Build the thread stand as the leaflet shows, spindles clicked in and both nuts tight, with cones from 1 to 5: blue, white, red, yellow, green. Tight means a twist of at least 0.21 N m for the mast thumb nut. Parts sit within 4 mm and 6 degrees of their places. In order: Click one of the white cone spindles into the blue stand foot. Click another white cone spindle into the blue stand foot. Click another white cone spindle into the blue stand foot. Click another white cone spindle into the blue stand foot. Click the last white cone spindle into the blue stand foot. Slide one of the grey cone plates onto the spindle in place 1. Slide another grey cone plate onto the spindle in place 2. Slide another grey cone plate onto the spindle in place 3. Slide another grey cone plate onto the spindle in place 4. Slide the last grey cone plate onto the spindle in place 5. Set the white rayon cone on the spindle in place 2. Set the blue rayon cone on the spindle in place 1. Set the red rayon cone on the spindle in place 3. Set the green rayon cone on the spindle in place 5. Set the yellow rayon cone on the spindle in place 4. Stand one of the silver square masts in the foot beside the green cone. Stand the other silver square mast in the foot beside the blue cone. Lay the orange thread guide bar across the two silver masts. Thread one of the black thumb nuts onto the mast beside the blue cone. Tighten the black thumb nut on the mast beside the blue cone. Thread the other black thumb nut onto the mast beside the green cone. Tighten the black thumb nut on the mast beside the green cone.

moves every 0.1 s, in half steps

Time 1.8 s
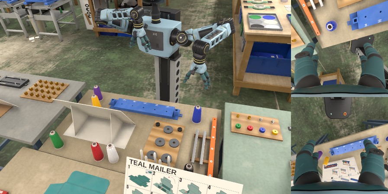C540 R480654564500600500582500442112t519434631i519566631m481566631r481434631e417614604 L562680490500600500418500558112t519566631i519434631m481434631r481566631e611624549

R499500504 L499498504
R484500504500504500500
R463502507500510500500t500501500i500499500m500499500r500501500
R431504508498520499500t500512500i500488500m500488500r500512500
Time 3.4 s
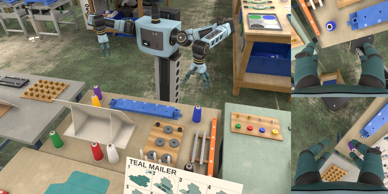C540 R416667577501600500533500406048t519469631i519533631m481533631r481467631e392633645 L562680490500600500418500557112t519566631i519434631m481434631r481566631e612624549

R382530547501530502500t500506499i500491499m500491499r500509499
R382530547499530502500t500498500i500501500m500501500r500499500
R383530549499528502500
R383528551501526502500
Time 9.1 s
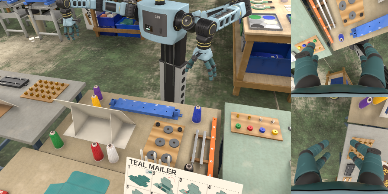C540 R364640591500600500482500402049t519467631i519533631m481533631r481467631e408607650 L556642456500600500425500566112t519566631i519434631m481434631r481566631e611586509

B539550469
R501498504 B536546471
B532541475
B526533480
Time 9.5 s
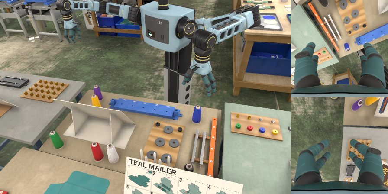C540 R368640580500600501474500404049t519467631i519533631m481533631r481467631e417607636 L549642429500600501431500572112t519566631i519434631m481434631r481566631e608586478

B518524486
R499500510498500499500 B509513492
hold
hold
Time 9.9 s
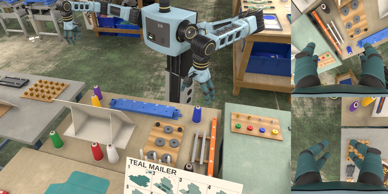C540 R370640576500600500471500404049t519467631i519533631m481533631r481467631e420607631 L546642420500600501433500574112t519566631i519434631m481434631r481566631e607586468

hold
hold
R500500492
hold
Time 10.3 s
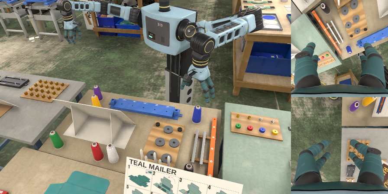C540 R369641578500600500471500404049t519467631i519533631m481533631r481467631e420607631 L545642421500600500433500574112t519566631i519434631m481434631r481566631e606586467

hold
hold
hold
hold
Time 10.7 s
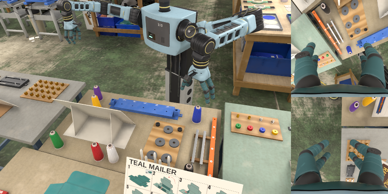C540 R369640577500600500471500404049t519467631i519533631m481533631r481467631e420607631 L546642421500600500433500574112t519566631i519434631m481434631r481566631e607586468

hold
hold
L504500493494500507500t500494500i500506500m500506500r500494500
L508500488488500513500t500488500i500512500m500512500r500488500
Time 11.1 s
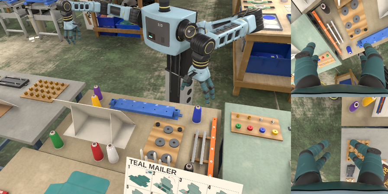C540 R369641577500600500471500404049t519467631i519533631m481533631r481467631e420607631 L546642421500600500433500574112t519565631i519435631m481435631r481565631e607586468

L512502478479500523500t500488500i500512500m500512500r500488500
L514504473474500528500t500489500i500511500m500511500r500489500
L513510468471500531500t500489500i500511500m500511500r500489500
L509516465468500533500t500489500i500511500m500511500r500489500
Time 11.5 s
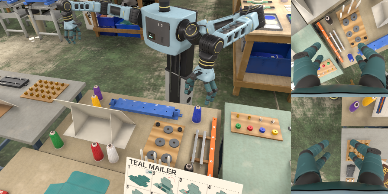C540 R369640577500600500471500404049t519467631i519533631m481533631r481467631e420607631 L547643416485598486433500574085t519550631i519449631m481449631r481551631e612586475

L507524465468502535500t500489500i500511500m500511500r500489500
L504530464468502535500t500489500i500511500m500511500r500489500
L501540467470502535500t500489500i500511500m500511500r500489500
L496548468470500535500t500488500i500511500m500511500r500489500
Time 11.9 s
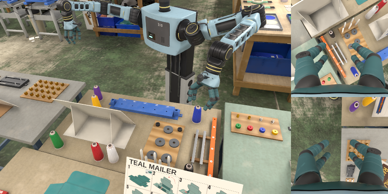C540 R369640577500600500471500404049t519467631i519533631m481533631r481467631e420607631 L547648409465589469433500575058t519536631i519462631m481462631r481538631e616588483

L494558469468500535500t500488500i500512500m500512500r500488500
L487568472468502535500t500489500i500512500m500512500r500488500
L483580473468502535500t500494500i500511500m500511500r500489500
L478590475468502535500t500496500i500506500m500506500r500494500
